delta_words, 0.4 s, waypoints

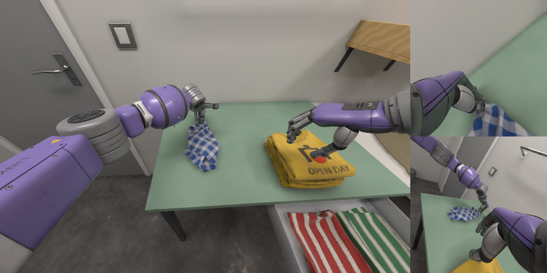R 237 247 217, -9 99 10, -67 -14 72, 41, tips 15 19 124, 21 75 125, 4 75 125, -13 76 121. L -17 420 541, 1 100 7, -8 7 -99, 0, tips 15 -40 126, 22 -51 126, 4 -48 126, -13 -47 122. Base. Head 0 45. Camera 1250, 0 71 71, 100 0 0

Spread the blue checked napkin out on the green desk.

R close 1t500500500m500500500r500500500 L away 5 tipaway 0t501501497i499493499m500488500r499484501 B500500500
